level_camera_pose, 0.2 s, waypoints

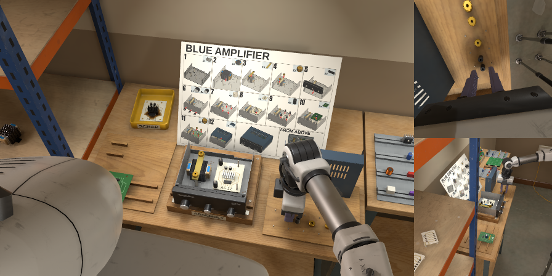R 162 907 505, 0 100 0, -21 0 -98, 26. Base. Camera 961, -3 77 63, 100 4 0
R541727376500600500479500402026 B500500500

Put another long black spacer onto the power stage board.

R541731376500600501479501402026
